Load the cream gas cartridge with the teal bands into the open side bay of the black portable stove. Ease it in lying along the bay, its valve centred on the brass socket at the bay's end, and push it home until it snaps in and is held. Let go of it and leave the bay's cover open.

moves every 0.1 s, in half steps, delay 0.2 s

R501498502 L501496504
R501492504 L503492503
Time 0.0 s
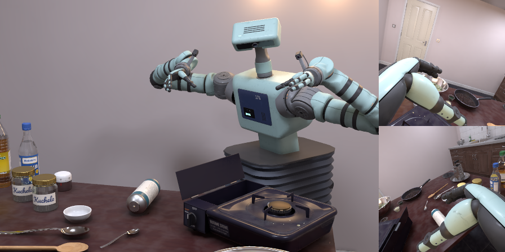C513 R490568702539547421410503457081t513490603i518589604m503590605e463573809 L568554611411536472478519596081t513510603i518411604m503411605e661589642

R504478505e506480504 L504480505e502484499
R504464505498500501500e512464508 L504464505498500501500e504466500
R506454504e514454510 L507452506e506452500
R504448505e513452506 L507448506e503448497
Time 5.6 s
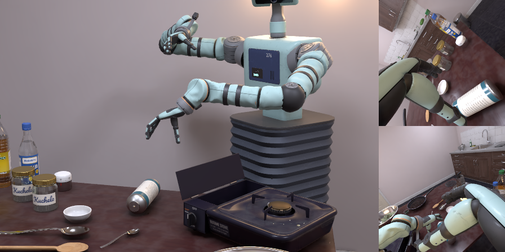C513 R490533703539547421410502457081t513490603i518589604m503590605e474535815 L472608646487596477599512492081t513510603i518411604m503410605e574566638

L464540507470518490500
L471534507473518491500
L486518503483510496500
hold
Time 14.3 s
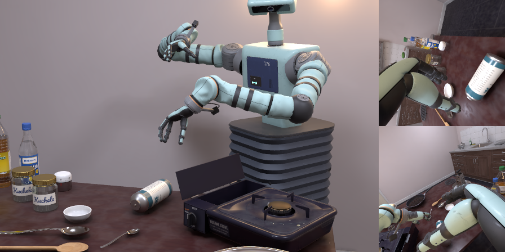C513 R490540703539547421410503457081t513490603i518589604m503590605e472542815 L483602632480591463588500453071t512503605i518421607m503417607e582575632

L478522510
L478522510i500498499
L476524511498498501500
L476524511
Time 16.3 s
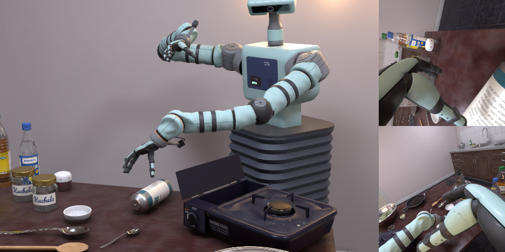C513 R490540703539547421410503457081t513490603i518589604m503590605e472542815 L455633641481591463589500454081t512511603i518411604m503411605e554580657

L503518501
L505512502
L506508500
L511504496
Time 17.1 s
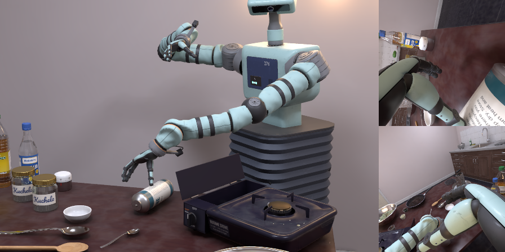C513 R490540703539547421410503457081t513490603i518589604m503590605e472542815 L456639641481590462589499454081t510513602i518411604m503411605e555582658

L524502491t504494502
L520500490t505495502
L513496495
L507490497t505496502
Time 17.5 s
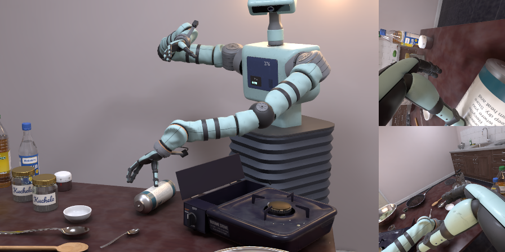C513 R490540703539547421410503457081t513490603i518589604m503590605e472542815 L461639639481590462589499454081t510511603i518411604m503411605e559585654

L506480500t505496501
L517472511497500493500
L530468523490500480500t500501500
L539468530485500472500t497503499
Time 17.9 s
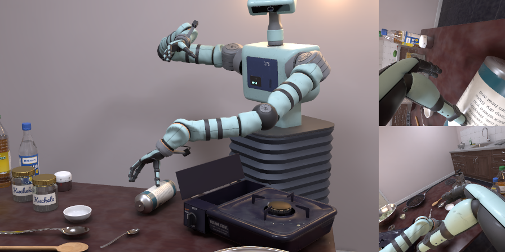C513 R490540702539547421410503457081t513490603i518589604m503590605e472542815 L463636639483591461589497454081t516507604i518411604m503411605e562585652

L541468529484500470500
L529476521488500479500
hold
L505496502499500496500
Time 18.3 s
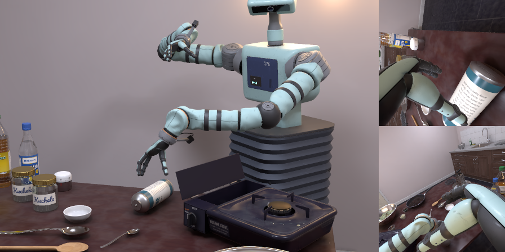C513 R490540703539547421410503457081t513490603i518589604m503590605e472542815 L470631644499588452586477455081t514510603i518411604m503411605e562582649

hold
hold
hold
hold
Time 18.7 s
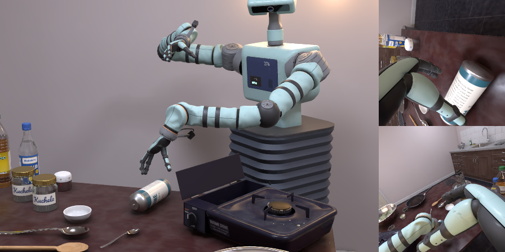C513 R490540703539547421410503457081t513490603i518589604m503590605e472542815 L471630644501587451586474456081t513510603i518411604m503411605e562582649

hold
L478502500505500509500
L455508500510498515500
L449510502511498517500
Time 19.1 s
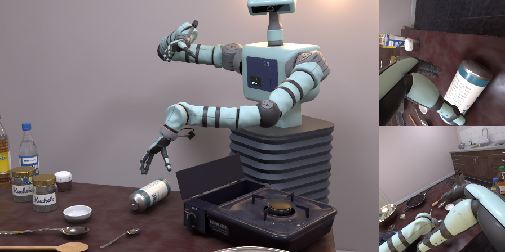C513 R490540703539547421410503457081t513490603i518589604m503590605e472542815 L470630644500588452586475455081t513510603i518411604m503411605e561582651

L454510503509500518500
L460508500506500517500
L466510500508500514500
L475514501504500511500
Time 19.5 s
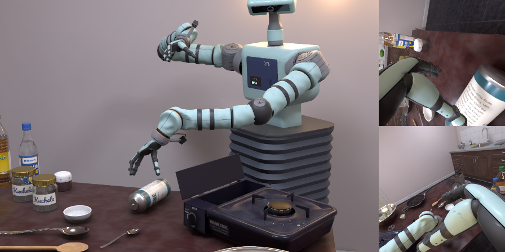C513 R490540703539547421410503457081t513490603i518589604m503590605e472542815 L458634644490590459588489455081t513510603i518411604m503411605e554580658

L485518501503500507500
L494518502
L503516501
L505508502498500501500
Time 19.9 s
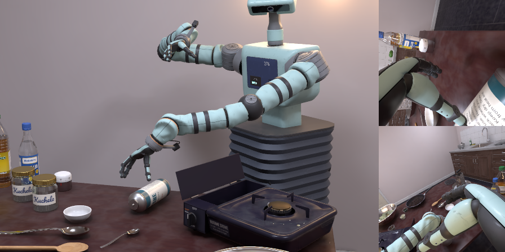C513 R490540703539547421410503457081t513490603i518589604m503590605e472542815 L453638644484591462589496454081t513510603i518411604m503411605e548578665

L509504501
L515500494
L524498489
L529498487t502498501
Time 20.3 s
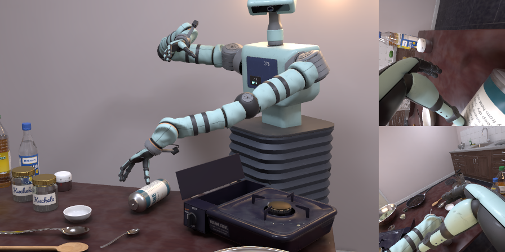C513 R490540703539547421410503457081t513490603i518589604m503590605e472542815 L453640644484591461589496455081t511512602i518411604m503411605e548579665

L531498486
L531498486
L531500486t502498501
L530500489t503498501
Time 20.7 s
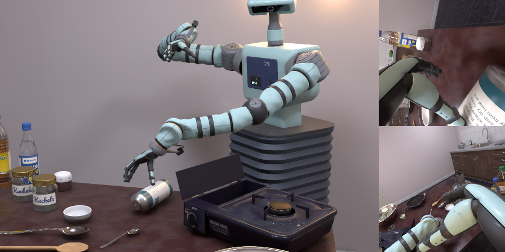C513 R490540703539547421410503457081t513490603i518589604m503590605e472542815 L458639642484591461589496455081t511511603i518411604m503411605e556583657

L528500489t503497501
L522502490t503497501
L516500492
L513498495
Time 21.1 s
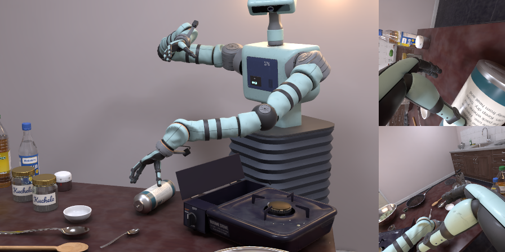C513 R490540703539547421410503457081t513490603i518589604m503590605e472542815 L463640639484591461589496455081t513510603i518411604m503411605e562586653

Le503496492
L506496500
L506494500
L506494500t501500500
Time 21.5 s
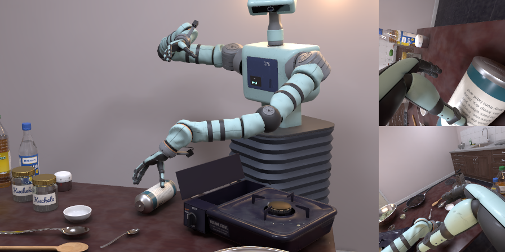C513 R490540703539547421410503457081t513490603i518589604m503590605e472542815 L465640638484591461589496455081t513510603i518411604m503411605e563586651

L506494500
L506492498t499501500
L506492498
L510486498t499501500
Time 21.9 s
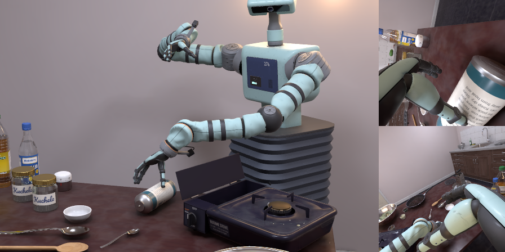C513 R490540703539547421410503457081t513490603i518589604m503590605e472542815 L466639638484591461589496455081t514509604i518411604m503411605e564586650

L515480499499500498500
L519474510494500489500
L520468524490500478500
L520466529486500475500
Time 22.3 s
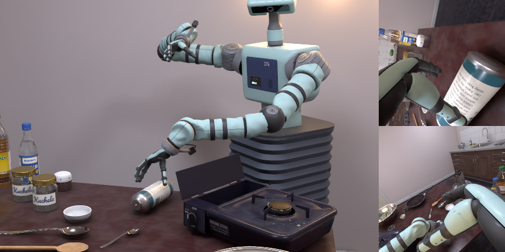C513 R490540703539547421410503457081t513490603i518589604m503590605e472542815 L468637637486591461589494455081t513511603i518411604m503411605e566585648

L520468529486500475500
L513478518492500484500
hold
L503494501
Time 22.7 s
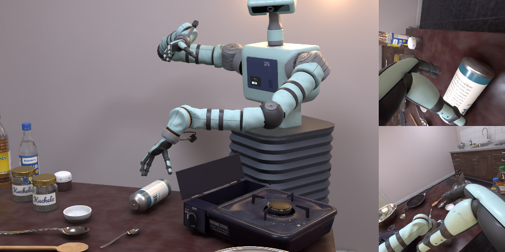C513 R490540703539547421410503457081t513490603i518589604m503590605e472542815 L472630643501588452586475456081t513511603i518411604m503411605e563582648

hold
L498498501
L477504502505500507500
L456508504508500514500
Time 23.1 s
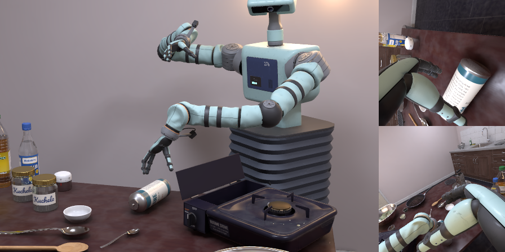C513 R490540703539547421410503457081t513490603i518589604m503590605e472542815 L472630643502588452586474456081t513511603i518411604m503411605e563581648

L449510502509500518500
L452510503509500518500
L456510504506500517500
L463510503506500515500
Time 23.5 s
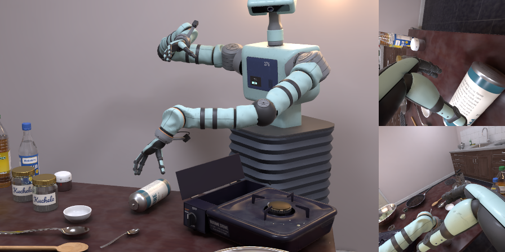C513 R490540703539547421410503457081t513490603i518589604m503590605e472542815 L461633644492590458588487455081t513511603i518411604m503411605e556581654

L473514502504500511500
L484520502503500507500
L493518503
L501516502
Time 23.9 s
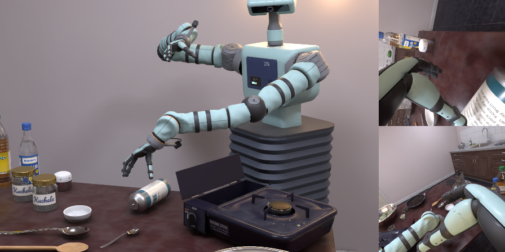C513 R490540703539547421410503457081t513490603i518589604m503590605e472542815 L454636644485591461589495454081t513511603i518411604m503411605e550579662

L506512500
L508506499
L508504499
Lt502497501
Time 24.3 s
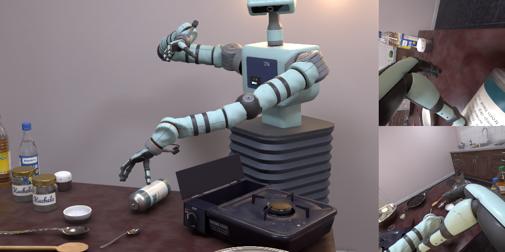C513 R490540703539547421410503457081t513490603i518589604m503590605e472542815 L453640644484591461589496454081t512513602i518411604m503411605e548578665

Lt503496502
Lt503495502
Lt503494502
L513500495t504494502
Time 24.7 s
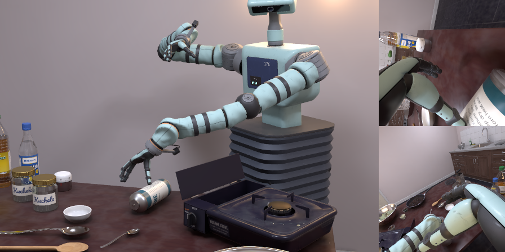C513 R490540703539547421410503457081t513490603i518589604m503590605e472542815 L453640644485591461589495455081t511514602i518411604m503411605e548578665

L522500490t504493502
L527500486
L527500487t504494502
L527502487t504494502
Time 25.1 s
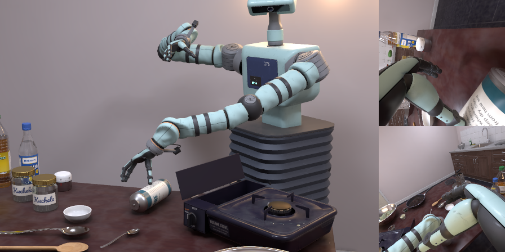C513 R490540703539547421410503457081t513490603i518589604m503590605e472542815 L455640643485591460589495455081t511512602i518411604m503411605e552581661

L527502487
L525502488t505495502
L524504489
L521504492t505496501
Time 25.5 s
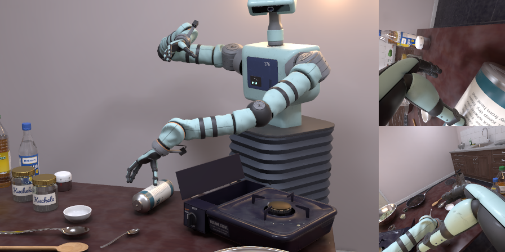C513 R490540703539547421410503457081t513490603i518589604m503590605e472542815 L461639640485591461589495455081t512510603i518411604m503411605e558584655

L517504494
L511504496t505497501
hold
Lt506497501
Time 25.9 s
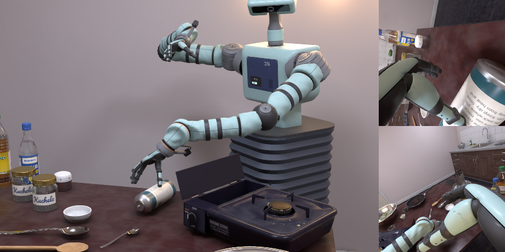C513 R490540703539547421410503457081t513490603i518589604m503590605e472542815 L464640639485591461589495454081t512510603i518411604m503411605e561586653

hold
hold
hold
hold
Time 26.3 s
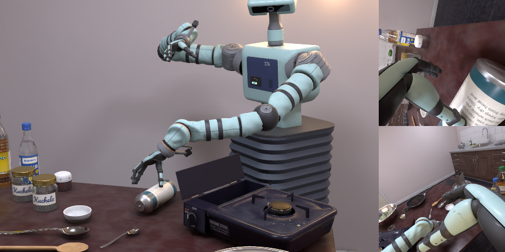C513 R490540703539547421410503457081t513490603i518589604m503590605e472542815 L464640639485591461589495454081t512511603i518411604m503411605e561586653

Lt506495501
hold
Lt506494501
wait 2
Lt507500499
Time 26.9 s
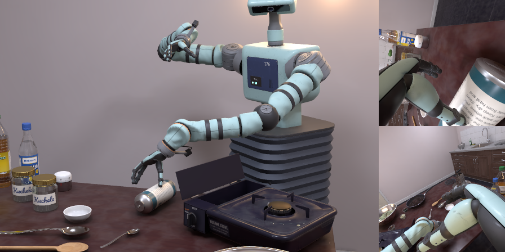C513 R490540703539547421410503457081t513490603i518589604m503590605e472542815 L464640639485591461589495454081t512507603i518411604m503411605e561586653

hold
Lt507500500
Lt509499500
Lt508498500
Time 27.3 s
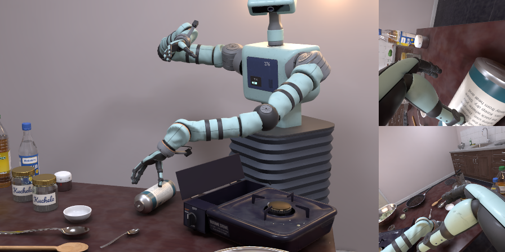C513 R490540703539547421410503457081t513490603i518589604m503590605e472542815 L463640639485591461589495454081t513508602i518411604m503411605e561586653

hold
Lt507498500
hold
hold
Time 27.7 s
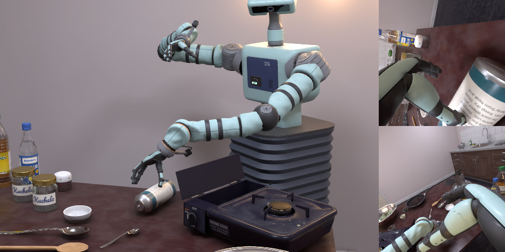C513 R490540703539547421410503457081t513490603i518589604m503590605e472542815 L464640639485591461589495454081t514507602i518411604m503411605e561586653

hold
Lt506499500
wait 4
L503500501t505499500
hold
L504498500
hold
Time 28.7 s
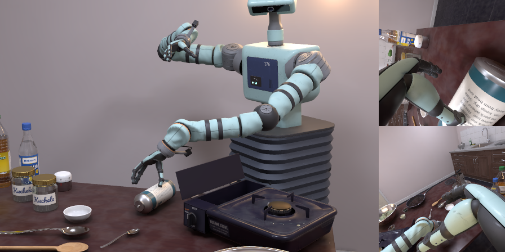C513 R490540703539547421410503457081t513490603i518589604m503590605e472542815 L463640639485591461589495454081t513507602i518411604m503411605e561586653

L504496500
hold
L504496500t502500500
Lt501500500
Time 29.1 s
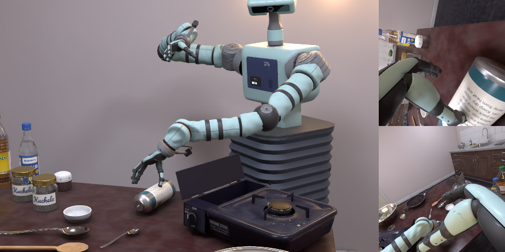C513 R490540703539547421410503457081t513490603i518589604m503590605e472542815 L464640639485591461589496454081t516506602i518411604m503411605e562586652

Lt500500501
Lt499500500
hold
L504496500t499499500
L506492500
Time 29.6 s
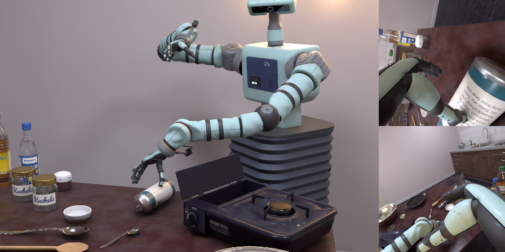C513 R490540703539547421410503457081t513490603i518589604m503590605e472542815 L464639639484591461589496454081t516507602i518411604m503411605e562586652

L511486496t498501501
L517482494t498504501
L519480495499500498500t498504501
L513484506494500489500
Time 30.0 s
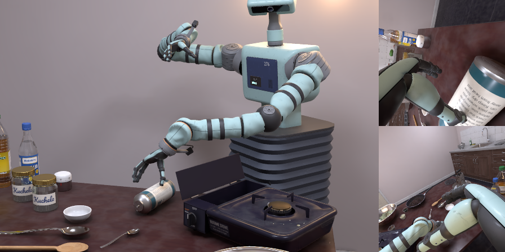C513 R490540703539547421410503457081t513490603i518589604m503590605e472542815 L466637638484591461589496455081t514509603i518411604m503411605e564586650

L508488516488500479500
L505488519486500475500
L507488519488500475500
L508488521489500476500
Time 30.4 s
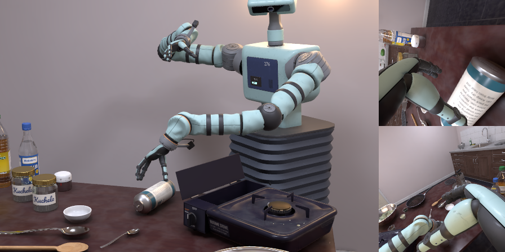C513 R490540703539547421410503457081t513490603i518589604m503590605e472542815 L468635640496589455587481455081t513510603i518411604m503411605e561583650

L506488517488500479500
L505492509
L504496505499500496500
L503496501
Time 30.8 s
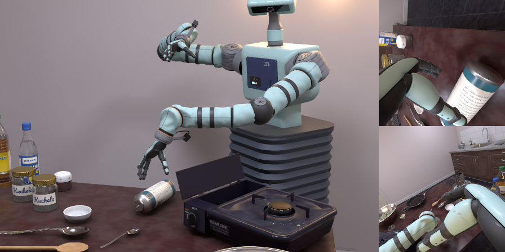C513 R490540703539547421410503457081t513490603i518589604m503590605e472542815 L469633643508585448584466457081t513510603i518411604m503411605e556580654

hold
hold
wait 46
L502522489495500493500t500499501i500501501m500502500
L502546476493500488500
